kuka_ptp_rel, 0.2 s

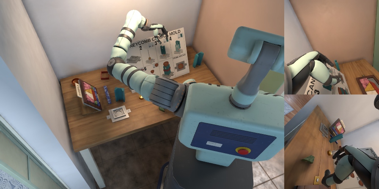R joints 53 -4 -78 78 47 -48 11, 295 257 73, 25 16 -95, -7 99 15, 25, tips 13 14 91, 13 66 92, 5 37 62. L joints 40 62 -15 78 139 -93 10, 501 320 318, -20 -49 -85, -79 60 -15, 21, tips 13 -16 104, 13 -63 105, 5 -36 62. Torso joints 387. Base. Camera -469 209 1077, 60 14 -79, 23 -97 0

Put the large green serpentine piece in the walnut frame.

R: PTP_REL {A1 4.61, A2 -3.41, A3 -4.91, A4 -5.44, A5 1.57, A6 5.60, A7 -9.16}
L: PTP_REL {A1 2.80, A2 -0.66, A3 -0.59, A4 -4.37, A5 2.81, A6 -1.78, A7 1.31}
L: GRIP(20.7)
